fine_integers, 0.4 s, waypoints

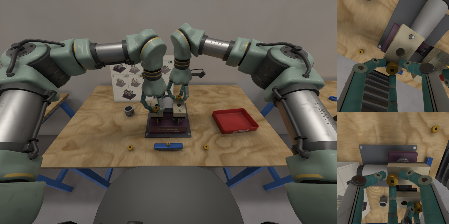R 548 -51 189, 0 1 -100, -87 49 0, 34, tips 0 -25 147, 22 12 146, -22 13 146. L 470 53 187, 0 0 -100, 87 -49 0, 35, tips 0 25 146, 23 -13 147, -22 -13 146. Base. Head 0 45. Camera 108 0 529, 70 0 -71, 0 -100 0
54795,-5121,18861,-15859,27047,43,3444,0,-2535,14668,2180,1238,14624,-2182,1269,14636,47003,5287,18680,27126,15829,36,3544,0,2531,14636,2271,-1289,14681,-2208,-1323,14648,0,0,0,11,7871

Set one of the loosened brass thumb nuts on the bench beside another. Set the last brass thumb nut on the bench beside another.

54779,-5079,18809,-1302,31295,109,3463,0,-2489,14658,2146,1191,14620,-2189,1281,14631,47035,5324,18616,31400,1236,10,3569,0,2479,14645,2259,-1294,14691,-2250,-1326,14645,-3,1,-1,32,7850
